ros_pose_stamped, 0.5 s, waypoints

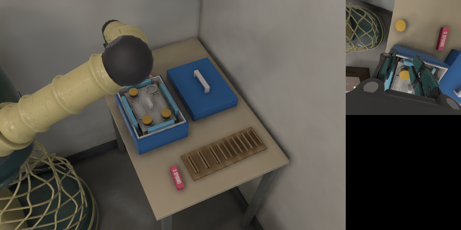R 586 -4 165, 1 -1 -100, 99 -11 1, 43. Base. Camera 278 -939 1161, 31 52 -79, 86 -51 0
pose: {position: {x: 0.5861, y: -0.0037, z: 0.1652}, orientation: {x: 0.745, y: 0.667, z: 0.000, w: 0.004}}
gripper: {position: 0.0428}
base: {forward: 0.0000, left: 0.0000, turn_left: 0.000}

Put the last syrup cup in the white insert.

pose: {position: {x: 0.5621, y: 0.0794, z: 0.1015}, orientation: {x: 0.745, y: 0.667, z: 0.002, w: 0.002}}
gripper: {position: 0.0644}
base: {forward: 0.0000, left: 0.0001, turn_left: 0.000}
